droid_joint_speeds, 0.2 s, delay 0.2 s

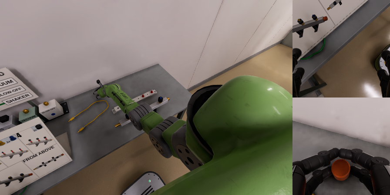R joints -1 30 20 30 34 -35 67, 807 -128 36, 77 23 -59, 29 -96 0, 0, tips 19 -9 141, 18 3 139, -18 20 145, -18 -22 146. L joints 67 -29 67 72 99 -146 45, 347 431 109, 50 -35 -79, -73 -66 -18, 126, tips 18 74 147, 18 -74 147, -18 -74 147, -18 74 147. Torso joints 793. Base. Head -37 52. Camera 94 -44 753, 49 -37 -79, -60 -80 0

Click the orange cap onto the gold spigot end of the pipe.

[0.24, -0.76, 0.63, 0.62, 0.30, -0.63, 0.44, 0.81, 0.000, 0.000, 0.000, 0.000, 0.000, 0.000, 0.000, 0.000, 0.000, 0.000, 0.006, 0.001, 0.00, -0.01, 0.00, 0.01, 0.00, 0.00, 0.00, 0.00, 0.000, 0.000, 0.000, 0.000, 0.000, 0.000, 0.000, 0.000, 0.000, 0.000, 0.000, 0.000, 0.001, 0.000, 0.000, 0.00, 0.00, 0.00]
